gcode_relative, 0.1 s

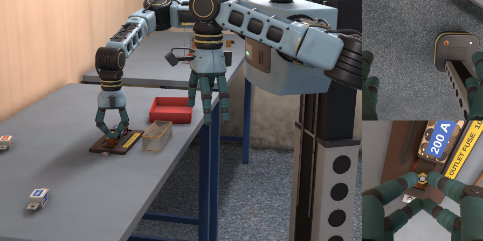R 506 -131 902, 0 0 -100, -100 10 0, 8, tips 18 -12 130, 19 12 131, -19 6 128, -19 -6 128. L 362 360 1106, 0 0 -100, 0 -100 0, 112, tips 19 66 131, 19 -66 131, -19 -66 131, -19 66 131. Base. Camera 710 1543 1466, -23 -93 -30, -97 24 0

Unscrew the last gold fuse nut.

T1 G91 G1 X-2.7 Y-1.2 Z0.0 A0.0 B0.0 C9.6 S0.0
